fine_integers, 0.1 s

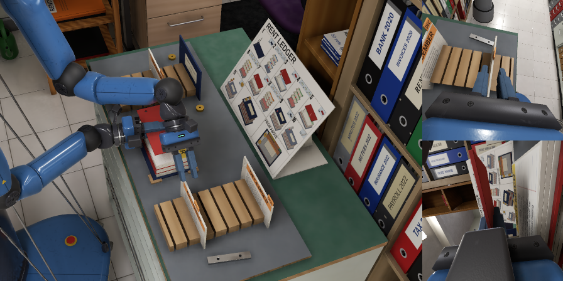R 470 96 125, 98 21 0, 0 -1 -100, 8. L 540 -110 169, 25 -66 -71, -94 -35 0, 22. Base. Camera 532 -982 1309, 5 66 -75, 100 -1 5
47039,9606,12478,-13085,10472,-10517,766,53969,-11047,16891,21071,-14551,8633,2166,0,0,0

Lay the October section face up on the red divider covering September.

47082,9684,12320,-13099,10482,-10495,0,53988,-11081,16916,21071,-14537,8605,2166,8,-9,-3
